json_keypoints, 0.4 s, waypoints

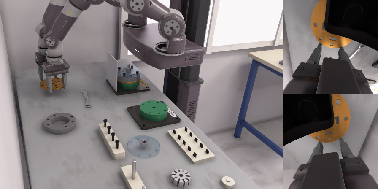R 516 -148 906, 1 -3 -100, 99 16 0, 57. L 495 -18 905, 0 3 -100, -99 -16 -1, 57. Base. Camera 652 1201 1527, -38 -80 -47, -91 40 6
{"right": {"points": [515.3, -144.5, 1026.3, 478.4, -154.1, 906.2, 553.9, -141.8, 906.4]}, "left": {"points": [494.6, -21.3, 1025.2, 457.1, -24.2, 905.0, 532.7, -11.9, 905.5]}, "base": [0.0, 0.0, 0.000]}

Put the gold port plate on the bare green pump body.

{"right": {"points": [507.1, -98.5, 1038.5, 472.0, -112.8, 918.4, 542.5, -84.5, 918.5]}, "left": {"points": [463.0, 8.9, 1040.0, 429.6, -4.5, 919.4, 500.3, 23.2, 920.7]}}
